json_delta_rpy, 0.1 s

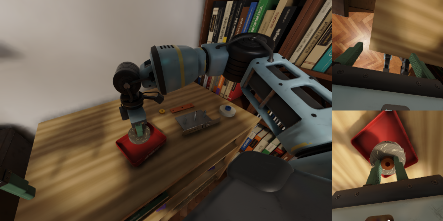R 525 -139 95, 1 1 -100, -98 18 -1, 29. L 441 193 159, 0 0 -100, 0 -100 0, 110. Base. Head -35 40. Camera 213 -49 443, 63 -44 -64, -57 -82 0

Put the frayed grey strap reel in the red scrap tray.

{"right": {"position": {"x": 0.7, "y": -0.6, "z": -4.8}, "grip": 0.01}}
